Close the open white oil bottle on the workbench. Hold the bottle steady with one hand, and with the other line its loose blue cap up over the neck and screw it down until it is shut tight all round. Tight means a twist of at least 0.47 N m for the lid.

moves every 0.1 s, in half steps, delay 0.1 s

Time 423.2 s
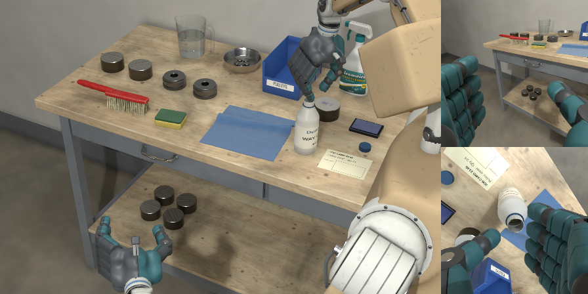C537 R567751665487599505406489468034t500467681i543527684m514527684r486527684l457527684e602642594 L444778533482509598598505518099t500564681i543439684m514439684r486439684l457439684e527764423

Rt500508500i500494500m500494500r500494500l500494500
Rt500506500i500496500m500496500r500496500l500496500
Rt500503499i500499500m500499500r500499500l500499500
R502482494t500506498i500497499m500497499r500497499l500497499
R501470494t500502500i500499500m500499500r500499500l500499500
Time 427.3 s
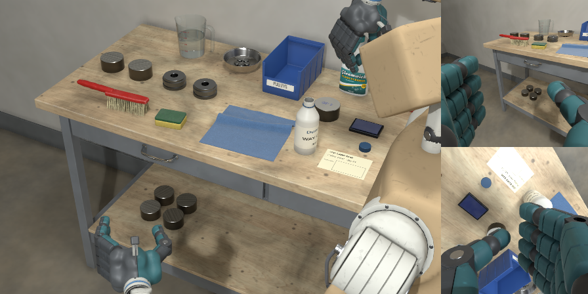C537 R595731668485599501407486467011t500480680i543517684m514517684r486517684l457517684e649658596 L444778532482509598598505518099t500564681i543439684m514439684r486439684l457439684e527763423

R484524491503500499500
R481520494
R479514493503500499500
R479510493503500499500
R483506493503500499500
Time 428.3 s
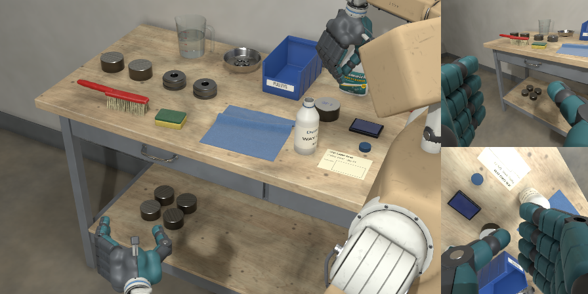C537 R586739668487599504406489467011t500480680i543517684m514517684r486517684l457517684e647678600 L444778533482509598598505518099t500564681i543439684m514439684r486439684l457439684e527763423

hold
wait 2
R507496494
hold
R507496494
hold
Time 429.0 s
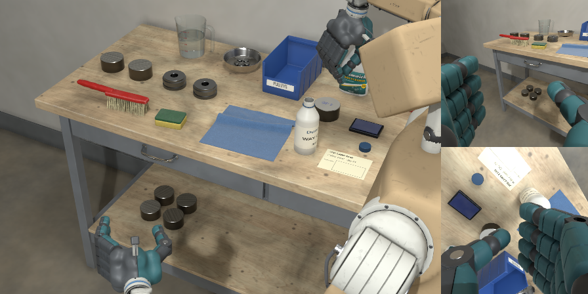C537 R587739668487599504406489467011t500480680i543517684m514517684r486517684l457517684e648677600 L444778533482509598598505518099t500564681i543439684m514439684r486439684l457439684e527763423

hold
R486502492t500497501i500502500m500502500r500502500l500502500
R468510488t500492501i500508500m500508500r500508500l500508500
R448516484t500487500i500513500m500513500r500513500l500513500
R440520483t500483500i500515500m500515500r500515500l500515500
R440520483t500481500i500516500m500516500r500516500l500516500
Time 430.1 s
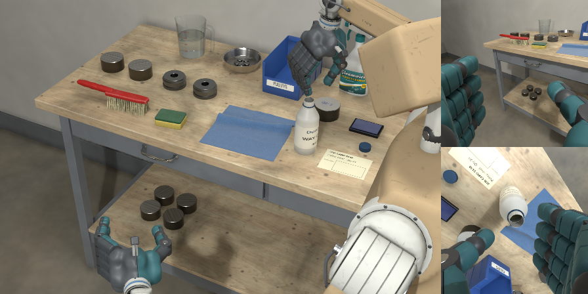C537 R568746665487599504406489468062t500455681i543543684m514543684r486543684l457543684e635696603 L444778532481509598598505518099t500564681i543439684m514439684r486439684l457439684e527763423

Rt500498500
hold
R503496497500500500500
hold
R502504496t500501500i500499500m500499500r500499500l500499500
R500518496t500506499i500497499m500497499r500497499l500497499
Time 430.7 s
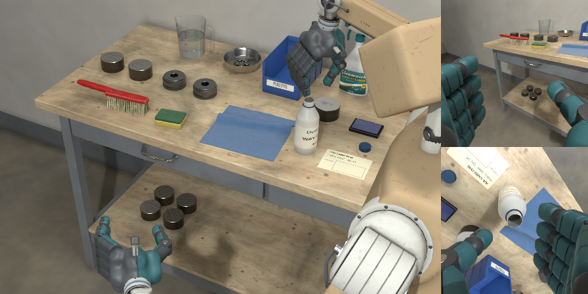C537 R567747665487599504406489468065t500453681i543544684m514544684r486544684l457544684e634696603 L444778533482509598598505518099t500564681i543439684m514439684r486439684l457439684e527763423

R499536497t500502500i500497500m500497500r500497500l500497500
R496548498t500503500i500498500m500498500r500498500l500498500
R496554498t500510498i500495499m500495499r500495499l500495499
R496548498t500502500i500499500m500499500r500499500l500499500
R497536497t500508499i500496500m500496500r500496500l500496500
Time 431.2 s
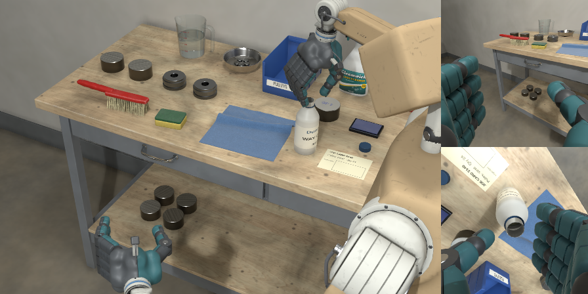C537 R566757665487599504406489468057t500457680i543540683m514540683r486540683l457540683e632703602 L444778533482509598598505518099t500564681i543439684m514439684r486439684l457439684e527763423

R498524495t500498500i500500501m500500501r500500501l500500501
R500512496
Rt500497501i500501500m500501500r500501500l500501500
R503496497
hold
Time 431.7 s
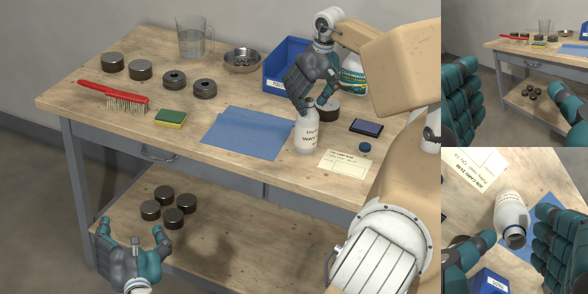C537 R565765665487599504406489468054t500459680i543539684m514539684r486539684l457539684e631707601 L444778532482509598598505518099t500564681i543439684m514439684r486439684l457439684e527763423

hold
hold
hold
R501494498
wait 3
Rt500506500i500494500m500494500r500494500l500494500
Rt500511500i500489500m500489500r500489500l500489500
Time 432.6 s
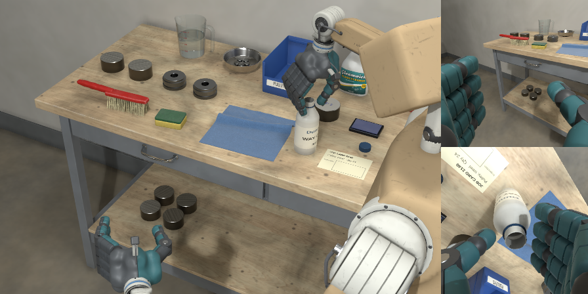C537 R565764666487599504406489468055t500458681i543539684m514539684r486539684l457539684e630707601 L444778533482509598598505518099t500564681i543439684m514439684r486439684l457439684e527763423

Rt500512500i500488500m500488500r500488500l500488500
Rt500512500i500488500m500488500r500488500l500488500
Rt500513500i500488500m500488500r500488500l500488500
Rt500502500i500499500m500499500r500499500l500499500
Rt500507498i500498499m500498499r500498499l500498499
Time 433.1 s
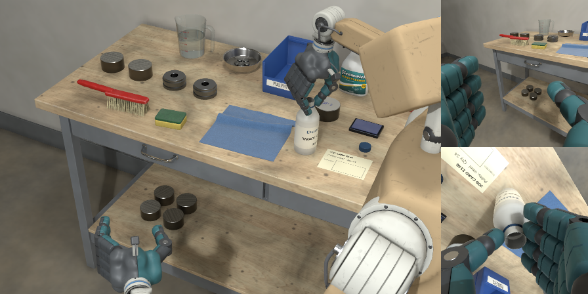C537 R565764666487599504406489468024t500472681i543522684m514522684r486522684l457522684e630707601 L444778532482509598598505518099t500564681i543439684m514439684r486439684l457439684e527763423

Rt500514495i500496498m500496498r500496498l500496498
Rt500519492i500492497m500492497r500492497l500492497
Rm500492497
Rt500518493i500491497m500490497r500491497l500491497
hold
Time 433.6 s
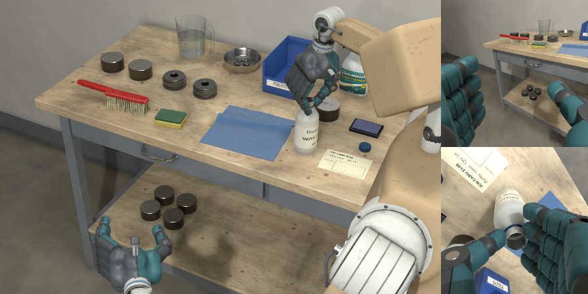C537 R565765666487599504406489468021t500476679i543522683m514522683r486522683l457522683e630707601 L444778533482509598598505518099t500564681i543439684m514439684r486439684l457439684e527763423

hold
hold
R502480496
R500466496
R486450492500496500500
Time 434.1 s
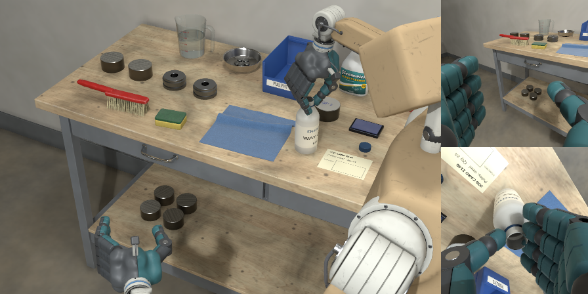C537 R565763666487599504406489468021t500476679i543522683m514522683r486522683l457522683e630707601 L444778533482509598598505518099t500564681i543439684m514439684r486439684l457439684e527763423

R466446483500492500500
R433458473499488502500
R406478466499482502500
R389490459499478502500
R385490454499478502500
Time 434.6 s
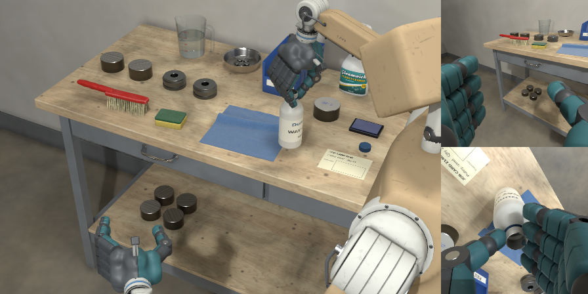C537 R549755661486599502410488457021t500476679i543522683m514522683r486522683l457522683e620707603 L444778532481509598598505518099t500564681i543439684m514439684r486439684l457439684e527763423

R387488449499478502500
R389488443499478502500
R392488438499478502500
R393488434498478504500
R395488431498478504500
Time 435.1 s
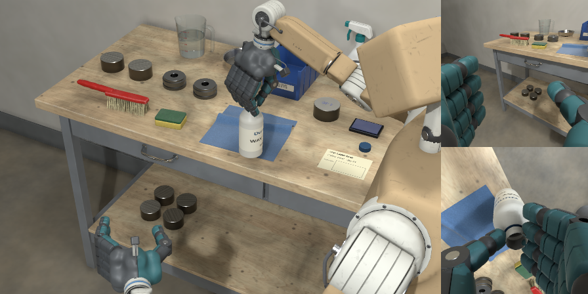C537 R518754647485599497421486440021t500476679i543522683m514522683r486522683l457522683e592714599 L444778532481509598598505518099t500564681i543439684m514439684r486439684l457439684e527764423

R397488425501478503500
R402488420501478503500
R406488416498478504500
R409488413498478504500
R413488410498478504500
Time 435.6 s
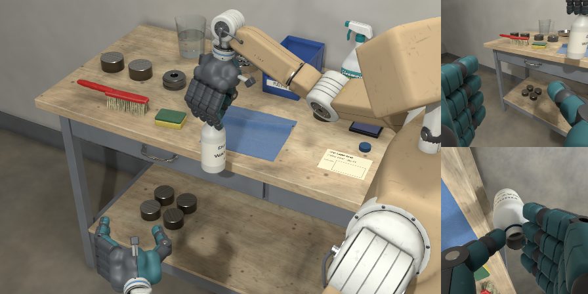C537 R490752627484598493436484425021t500476679i543522683m514522683r486522683l457522683e569715589 L444778532481509598598505518099t500564681i543439684m514439684r486439684l457439684e528764423

R415488404498478504500
R420488402499480502500
R424488399499480502500
R430488395498478504500
R434488391498478504500
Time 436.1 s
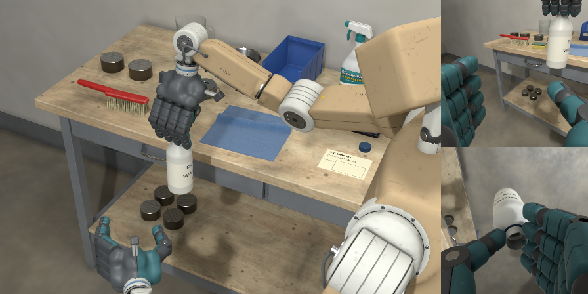C537 R467751602485598489452483414021t500476679i543522683m514522683r486522683l457522683e551713576 L444778532481509598598505518099t500564681i543439684m514439684r486439684l457439684e528764423

R437488390498480504500
R442488388498480504500
R447490386498478504500 L502496501
R453490388497480501500 L498498514
R458490395497482501500 L493498532
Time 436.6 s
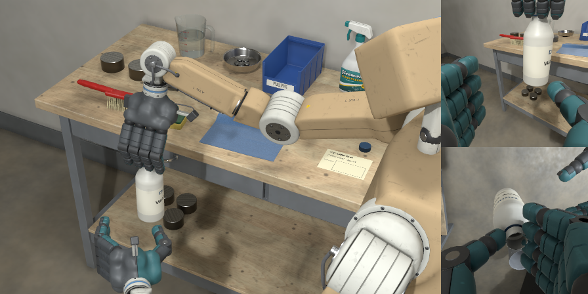C537 R450750573485598485470481406021t500476679i543522683m514522683r486522683l457522683e538711560 L444778533481509598598505518099t500564681i543439684m514439684r486439684l457439684e528764424

R466488411498484504500t500516494r500490497 L487500551
R476490429498488504500 L486502564
R487492451499492502500 L483502573500500500500
R493492466497494501500 L481502575
R499494482497496501500 L484500567
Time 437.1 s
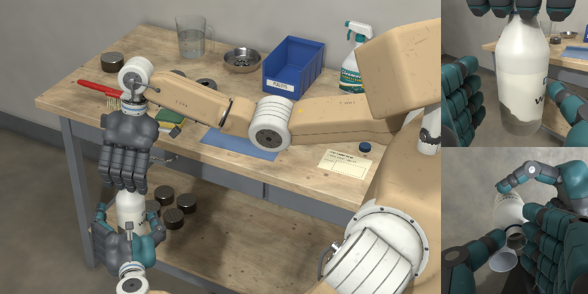C537 R442749553487598483482480404021t500475679i543521683m514522683r486521683l457521683e531706548 L439779549482507598598505518099t500564681i543439684m514439684r486439684l457439684e520758435

L489500552
R508492497 L493498536
L499496523
hold
L504494500
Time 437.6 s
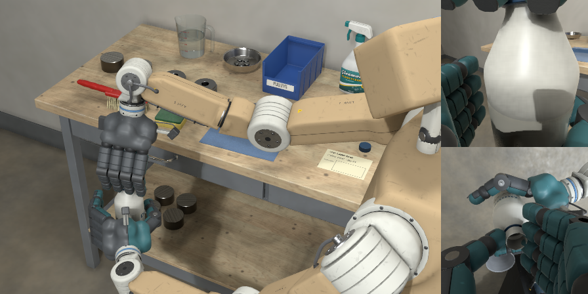C537 R441749552487597482483480404021t500475679i543521683m514522683r486521683l457521683e530706547 L436780561482508598598505518099t500564681i543439684m514439684r486439684l457439684e511749445

hold
hold
Lt500490500i500511500m500511500r500511500l500511500
Lt500479500i500513500m500513500r500513500l500513500
Li500513500m500513500r500513500l500513500
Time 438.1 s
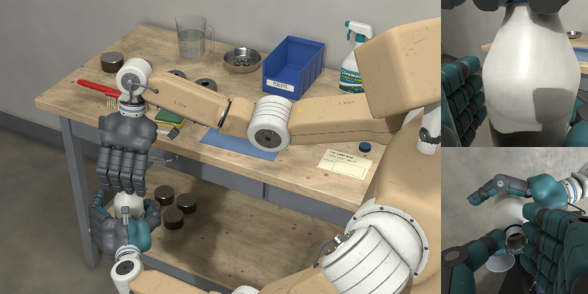C537 R441749552487597482483479404021t500475679i543521683m514522683r486521683l457521683e530706547 L435780561482508598598505518090t500560681i543444684m514444684r486444684l457444684e511749446

Lt500483500i500513499m500513499r500513499l500513499
Lt500484500i500513499m500513499r500513499l500513499
Lt500485499i500513498m500513498r500513498l500513498
Lt500485499i500513498m500513498r500513498l500513498
Lt500485498i500513497m500513497r500513497l500513497
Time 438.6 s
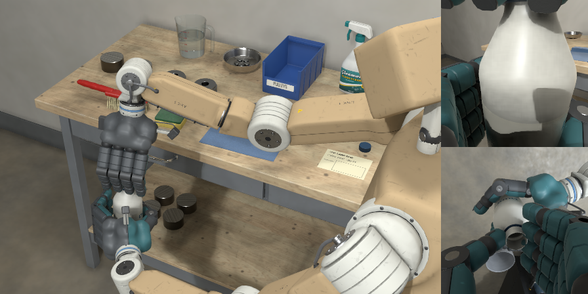C537 R441749552486597482483479404021t500475679i543521683m514522683r486521683l457521683e530706547 L435780561482508598598505518047t500537681i543464682m514464682r486464682l457464682e511749446

Lt500486499i500512497m500512497r500512497l500512497
Lt500487499i500512496m500512496r500512496l500512496
Lt500488499i500512496m500512496r500512496l500512496
Lt500489500i500512496m500512496r500512496l500512496
Lt500494500i500512495m500512495r500512495l500512495
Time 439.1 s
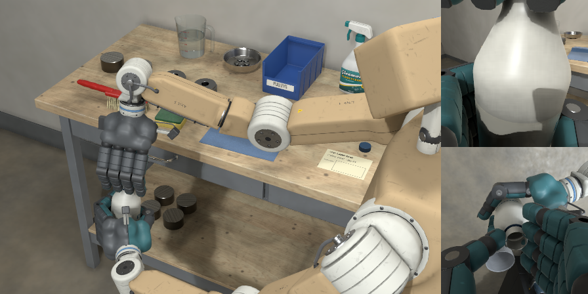C537 R441749552486597482483479404020t500475679i543521683m514521683r486521683l457521683e530706547 L435780561481508598598505518012t500520680i543483677m514483677r486483677l457483677e511749446

Lt500500501i500511495m500511495r500511495l500511495
Lt500506501i500511495m500511495r500511495l500511495
Lt500510500i500511494m500511494r500511494l500511494
Lt500510499i500511494m500511494r500511494l500511494
R507496499t500513496i500494498m500493498r500492497l500494498 Lt500508498i500511494m500511494r500511494l500511494
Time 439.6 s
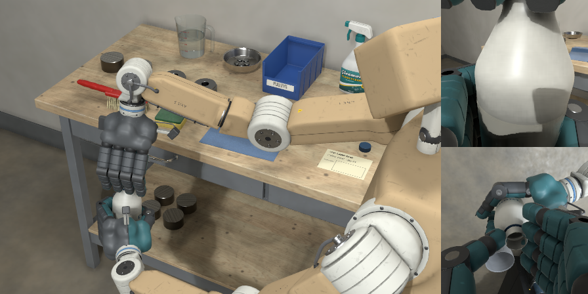C537 R441749552486597481483479404020t500475679i543521683m514521683r486521683l457521683e530706547 L435780561482508598598505518005t500527681i543496671m514496671r486496671l457496671e511749446

Rt500505498i500498499m500497499r500497499l500498499 L506492496
R505492498t500499500i500501500m500501500r500501500l500501500
Lt500489501i500510493m500510493r500510493l500510493
R505488498t500499500i500502500m500502500r500502500l500502500 Lt500491502i500510493m500510493r500510493l500510493
R506472501t500498500i500502500m500502500r500502500l500502500 Li500510493m500510493r500510493l500510493
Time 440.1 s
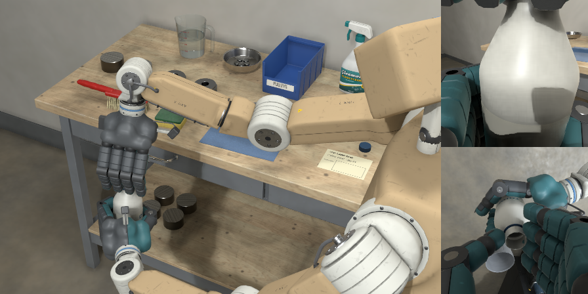C537 R441749552487597481483479404024t500473680i543523683m514523683r486523683l457523683e530706547 L435780561482508598598504518005t500533680i543502669m514502669r486502669l457502669e511749446

R510454507502498501500t500495500i500506500m500506500r500506500l500506500 Lt500493501
R520452530502490501500t500487500i500511500m500511500r500511500l500511500
R534464558502480501500i500511500m500513500r500511500l500511500
R545480587501470503500i500508500m500508500r500508500l500508500
R552494605503462503500t500495500
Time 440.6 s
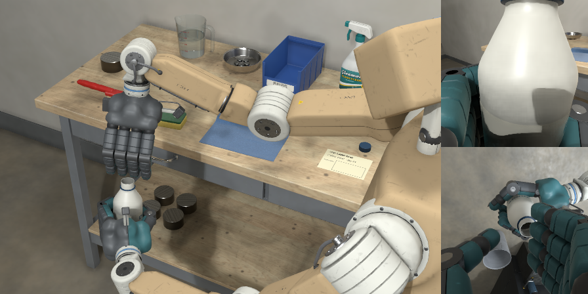C537 R445739561487598482493481402046t500463680i543535683m514535683r486535683l457535683e531702552 L436780560482507598598505518006t500533682i543502669m514502669r486502669l457501669e511749446

R560506613504458502500
R563510610503458503500
R565516602503460503500
R568522599506460502500
R571528592506460502500
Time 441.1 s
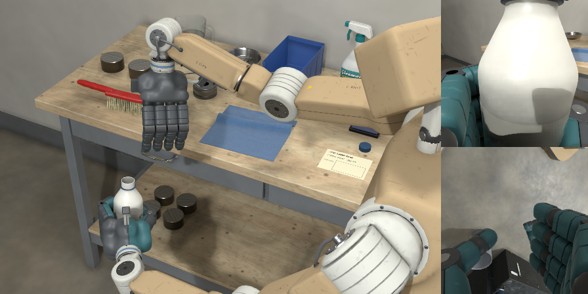C537 R460743591492598480532484407051t500460680i543537683m514537683r486537683l457537683e539700568 L436780561482507598598505518006t500533682i543502669m514502669r486502669l457501669e511749446

R575534589505462504500
R576536587505462504500
R581536585506460502500
R585534580506460502500
R589532576505460504500
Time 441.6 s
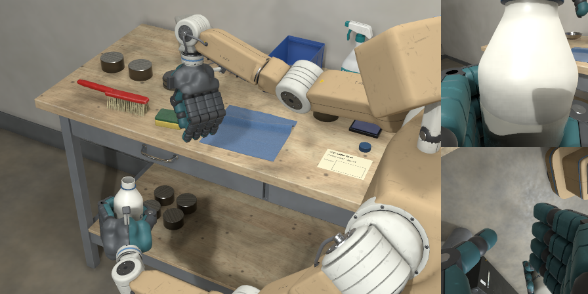C537 R480753617497598482564488424051t500460680i543537683m514537683r486537683l457537683e550702580 L436780561482507598598505518006t500533682i543502669m514502669r486502669l457501669e511749446

R593526573505458504500
R597522573505458504500 L504492495
R600520567506458502500
R603522564506458502500
R605522559505458504500
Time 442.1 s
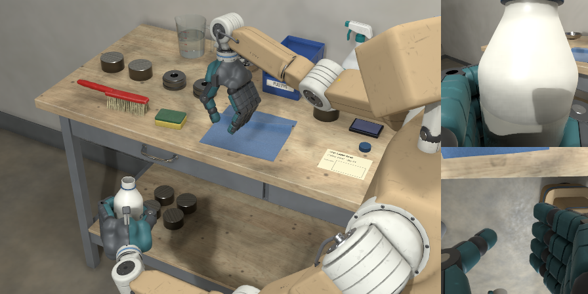C537 R505761638500599485589493455051t500460680i543537683m514537683r486537683l457537683e565707590 L436780561482507598598505518006t500533682i543502669m514502669r486502669l457501669e511749446

R609522556505458504500
R611520550505458504500
R613520547504458502500
R615522541504458502500
R617522537505456504500
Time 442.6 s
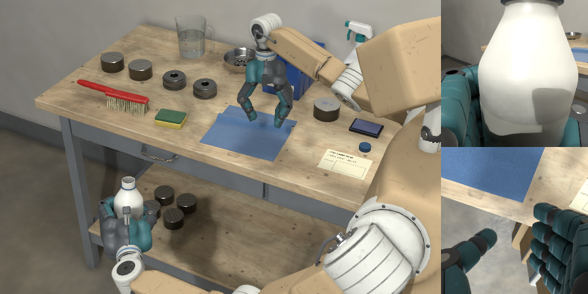C537 R534769653503599489600497494051t500460680i543537683m514537683r486537683l457537683e586713597 L436780561482507598598505518006t500533682i543502669m514502669r486502669l457501669e511749445

R619522532505456504500
R621522528505456504500
R621522522503456503500
R622522516503456503500
R622522509505456504500
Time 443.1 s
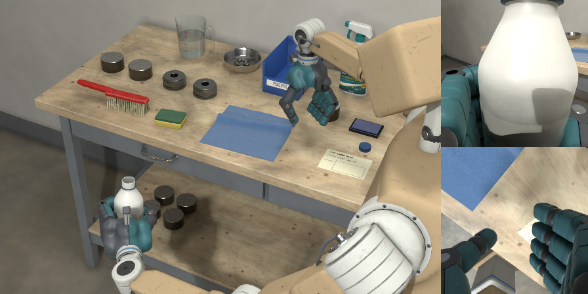C537 R566776662503600494593500536051t500460680i543537683m514537683r486537683l457537683e614715600 L436780561482507598598505518006t500533682i543502669m514502669r486502669l457501669e511749445

R626522506506456502500
R626522502505456504500
R623524497503456503500
R617528496503458503500
R606532498503464503500
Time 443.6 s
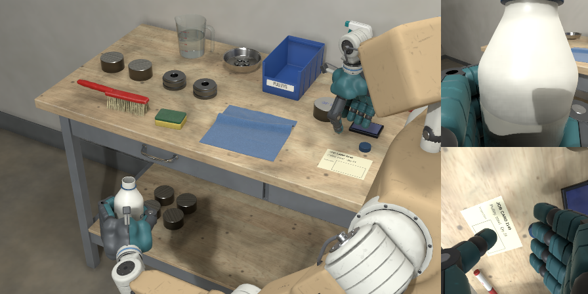C537 R598784664501600499571500571051t500460680i543537683m514537683r486537683l457537683e644708597 L436780561482507598598505518006t500533682i543502669m514502669r486502669l457501669e510749446

R582542503504476502500
R551548507502488501500
R528542506
R514530502
R507514499 L502494496
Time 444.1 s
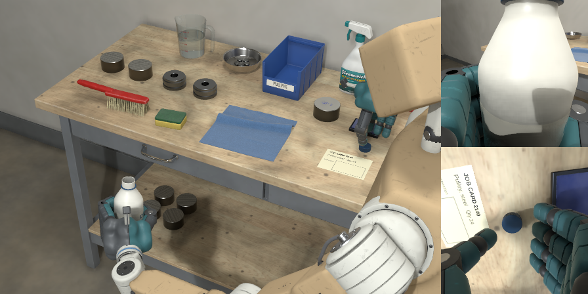C537 R614796666499600500558500581051t500460680i543537683m514537683r486537683l457537683e652708593 L436780561482508598598505518006t500533682i543502669m514502669r486502669l457501669e510749446

L502494494500500500500
hold
hold
Rt500502500i500498500m500498500r500498500l500498500
R500498496i500499500m500499500r500499500l500499500
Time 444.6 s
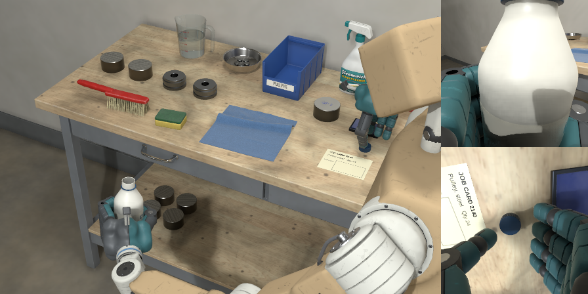C537 R615798666500600500558500581051t500460680i543537683m514537683r486537683l457537683e651710593 L436780561482507598598505518006t500533682i543502669m514502669r486502669l457501669e510749446

R496502494t500501500i500499500m500499500r500499500l500499500
R496504494t500503500i500499500m500499500r500499500l500499500
R496504494t500507499i500497500m500497500r500497500l500497500
R496504494t500501500i500499500m500499500r500499500l500499500
R496502494
